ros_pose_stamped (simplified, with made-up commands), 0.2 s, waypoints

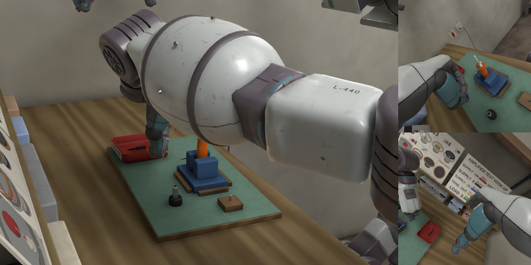R 535 -450 315, 0 0 -100, 100 0 0, 119, tips 21 -14 152, 30 130 154, 6 130 155. L 559 -240 71, 0 -1 -100, 55 83 0, 0, tips 24 -47 133, 27 -67 136, 9 -55 79. Camera 963 510 451, -51 -78 -37, -84 54 2
right_pose: {position: {x: 0.5350, y: -0.4498, z: 0.3151}, orientation: {x: -0.707, y: -0.707, z: 0.000, w: 0.000}}
right_gripper: {position: 0.1190}
right_thumb: {thumb_x: 0.0213, thumb_y: -0.0135, thumb_z: 0.1519}
right_index: {index_x: 0.0300, index_y: 0.1296, index_z: 0.1536}
right_middle: {middle_x: 0.0057, middle_y: 0.1302, middle_z: 0.1545}
left_pose: {position: {x: 0.5590, y: -0.2402, z: 0.0706}, orientation: {x: 0.288, y: 0.958, z: -0.002, w: 0.002}}
left_gripper: {position: 0.0000}
left_thumb: {thumb_x: 0.0241, thumb_y: -0.0467, thumb_z: 0.1332}
left_index: {index_x: 0.0275, index_y: -0.0672, index_z: 0.1356}
left_middle: {middle_x: 0.0087, middle_y: -0.0552, middle_z: 0.0794}

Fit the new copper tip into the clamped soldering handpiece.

left_pose: {position: {x: 0.5590, y: -0.2402, z: 0.0864}, orientation: {x: 0.287, y: 0.958, z: -0.001, w: 0.002}}
left_gripper: {position: 0.0005}
left_thumb: {thumb_x: 0.0247, thumb_y: -0.0492, thumb_z: 0.1313}
left_index: {index_x: 0.0282, index_y: -0.0639, index_z: 0.1339}
left_middle: {middle_x: 0.0087, middle_y: -0.0547, middle_z: 0.0795}
